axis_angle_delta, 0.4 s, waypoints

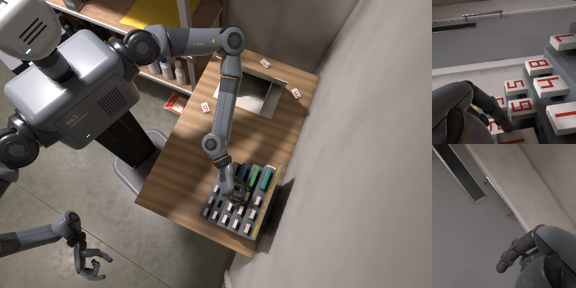R 420 -368 116, 87 44 -21, 47 -87 14, 23, tips 16 19 123, 26 74 125, 6 44 75, -13 40 67. L 608 156 192, 82 28 -49, -42 89 -19, 14, tips 18 -25 123, 25 -67 125, 6 -45 64, -14 -43 57. Base. Camera 614 0 1145, -21 22 -95, 72 69 0

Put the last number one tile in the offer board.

right position: 0.0 -0.1 -0.1; rotation: -0.41 0.40 -0.82 0.7; gripper: 2.3; thumb: 0.0 0.0 0.0; index: 0.0 0.0 0.0; middle: 0.0 0.0 0.0; ring: 0.0 0.0 -0.1
left position: -0.1 -0.1 -1.0; rotation: 0.95 -0.30 -0.05 0.5; gripper: 0.0; thumb: 0.0 -0.6 -0.1; index: 0.0 0.6 -0.1; middle: 0.0 0.0 0.0; ring: 0.0 0.0 0.0
base: 0.0 0.0 0.0
